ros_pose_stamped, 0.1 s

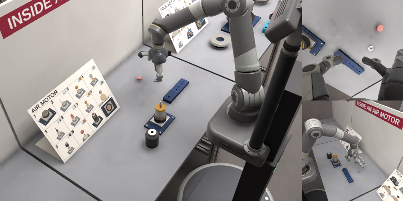R 555 -46 128, -1 1 -100, 66 -75 -2, 53, tips 0 -39 162, 30 124 158, 0 37 164, -30 125 157. Base. Camera -190 1100 1311, 40 -58 -71, -82 -57 1
pose: {position: {x: 0.5554, y: -0.0461, z: 0.1283}, orientation: {x: -0.935, y: -0.354, z: 0.002, w: 0.008}}
gripper: {position: 0.0530}
thumb: {thumb_x: 0.0000, thumb_y: -0.0393, thumb_z: 0.1619}
index: {index_x: 0.0303, index_y: 0.1239, index_z: 0.1577}
middle: {middle_x: 0.0000, middle_y: 0.0370, middle_z: 0.1639}
ring: {ring_x: -0.0303, ring_y: 0.1246, ring_z: 0.1568}
base: {forward: 0.0000, left: 0.0000, turn_left: 0.000}

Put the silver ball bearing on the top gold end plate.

pose: {position: {x: 0.5838, y: -0.0814, z: 0.0972}, orientation: {x: -0.935, y: -0.354, z: -0.001, w: 0.003}}
gripper: {position: 0.0527}
thumb: {thumb_x: 0.0000, thumb_y: -0.0394, thumb_z: 0.1617}
index: {index_x: 0.0303, index_y: 0.1249, index_z: 0.1567}
middle: {middle_x: 0.0000, middle_y: 0.0371, middle_z: 0.1643}
ring: {ring_x: -0.0303, ring_y: 0.1245, ring_z: 0.1569}
